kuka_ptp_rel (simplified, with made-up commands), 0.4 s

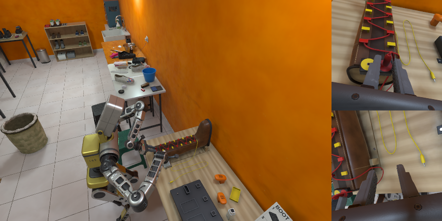R joints 105 63 -97 121 -86 63 55, 435 -171 192, 32 36 -88, 12 -93 -34, 36. L joints 118 -6 -116 133 -128 97 144, 361 -9 170, 87 -1 -50, -2 -100 0, 21. Torso joints 331. Base. Camera 240 -953 1286, 18 77 -61, 97 -24 -1

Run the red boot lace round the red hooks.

L: PTP_REL {A1 0.36, A2 0.44, A3 0.43, A4 -0.03, A5 0.31, A6 -0.22, A7 -0.57}
L: GRIP(25.6)
